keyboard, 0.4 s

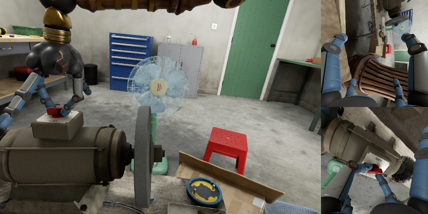R -271 209 469, -11 99 0, -97 -10 23, 24, tips 0 -22 179, 147 0 157, -5 22 179, -143 0 161. L 222 292 -300, -13 47 87, -58 -75 32, 195, tips 0 110 179, 110 0 179, 0 -110 179, -110 0 179. Base. Camera 538, 3 36 93, 100 -9 0

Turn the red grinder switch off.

R> d1 r1 i4 q33 x2 middle 3 0 1
